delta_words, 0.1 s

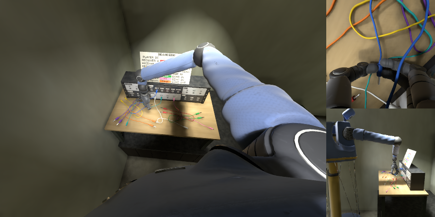R -145 836 653, 2 100 4, -45 -3 89, 4, tips 0 -16 158, 15 8 160, -15 12 160. Head -19 53. Camera 858, 1 80 60, 100 -1 0

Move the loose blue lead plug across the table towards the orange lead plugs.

R right 12 up 4 near 31 cw 5 close 4t500516491i500486493m500486493 E501500
